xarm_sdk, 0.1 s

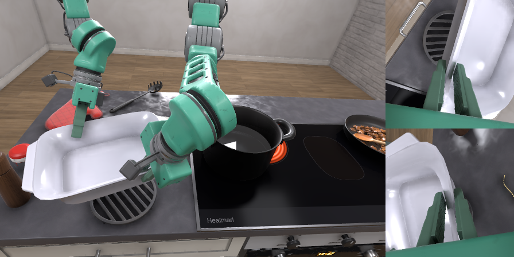R 470 -53 1062, 52 -14 -84, -77 -50 -39, 16. L 566 146 1067, -22 -45 -87, -75 -49 44, 14. Base. Camera 879 245 1457, -79 -1 -62, -8 99 9
right.set_servo_cartesian([470.0, -53.2, 1061.8, -155.0, -21.5, -66.6])
right.set_gripper_position(129)
left.set_servo_cartesian([566.4, 146.2, 1067.5, 153.1, -13.3, -50.2])
left.set_gripper_position(117)
base.move(0.0, 0.0, 0.0)

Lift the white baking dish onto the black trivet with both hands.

right.set_servo_cartesian([472.0, -53.4, 1041.4, -155.9, -21.5, -67.0])
right.set_gripper_position(12)
left.set_servo_cartesian([568.2, 147.3, 1045.1, 154.2, -13.8, -51.0])
left.set_gripper_position(1)
base.move(-0.1, 0.2, 0.0)
